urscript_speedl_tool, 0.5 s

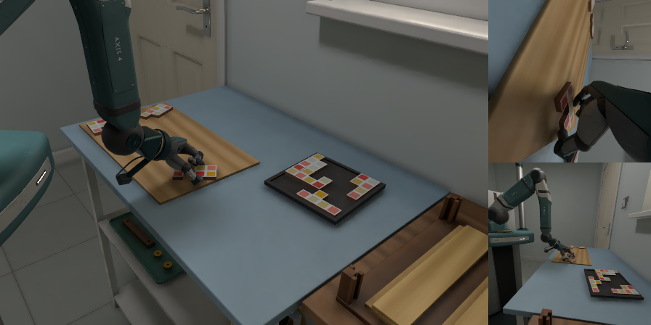R -84 506 787, 72 69 1, -2 0 100, 34, tips 15 13 110, 16 80 110, 7 44 74. Base. Camera 518, 1 52 86, 100 -2 0

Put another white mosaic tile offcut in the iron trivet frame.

speedl(in_tool([0.002, -0.001, 0.001, 0.01, 0.01, 0.01]), a=5)
rq_move(184)
set_thumb([0.001, 0.008, -0.002])
set_index([0.000, -0.006, -0.003])
set_middle([0.000, 0.000, -0.003])
set_base([0.000, 0.000, 0.000])
